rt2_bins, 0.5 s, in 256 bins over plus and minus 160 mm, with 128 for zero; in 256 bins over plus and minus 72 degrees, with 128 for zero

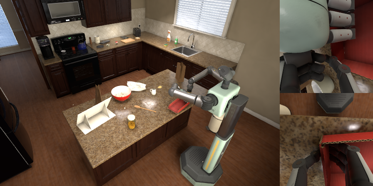R 480 -108 935, 0 -1 -100, -9 100 -1, 12, tips 0 -16 144, 23 13 145, 0 13 146, -23 13 145. L 558 -109 991, -12 -68 -72, 13 71 -70, 0, tips 0 0 145, 23 -11 108, 0 -11 108, -23 -11 108. Base. Camera -435 1450 2303, 63 -51 -59, -63 -78 0

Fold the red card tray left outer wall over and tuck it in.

0 128 128 128 128 128 128 255 128 129 128 128 128 128 128 128 128 128 128 129 127 128 115 127 129 129 255 128 128 129 128 128 128 128 128 128 128 128 128 128 128 128
